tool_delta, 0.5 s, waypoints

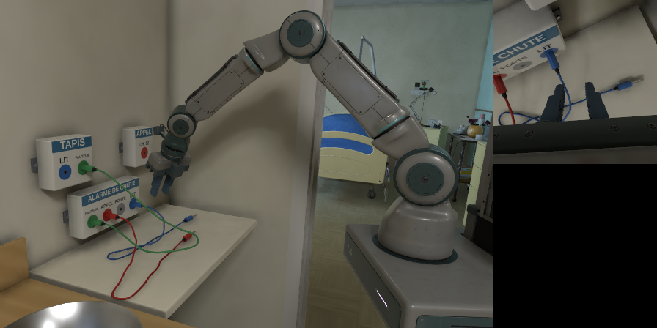R -229 288 965, -33 90 28, 65 0 76, 28. Base. Camera 408, 1 20 98, 100 -5 0

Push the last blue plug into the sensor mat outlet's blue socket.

R509555464478499546500 B500500500
